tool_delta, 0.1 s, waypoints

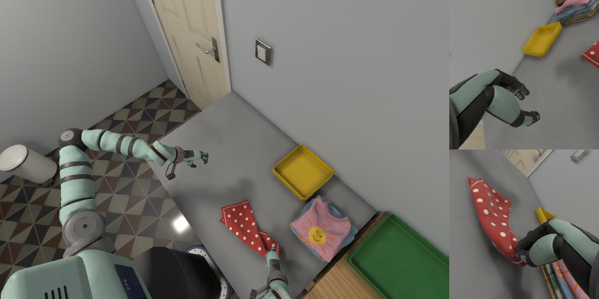R 72 912 21, 1 99 14, 7 -14 99, 0, tips 11 37 103, 18 43 104, 4 44 104. L -193 804 371, 7 100 3, -92 7 -39, 33, tips 12 -17 104, 17 -62 105, 4 -62 105. Base. Camera 983, -10 88 47, 99 11 0

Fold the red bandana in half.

R491484513505501498500t505522488i498485492m500493496 L510496510500500499501t500500500i500501500m500501500
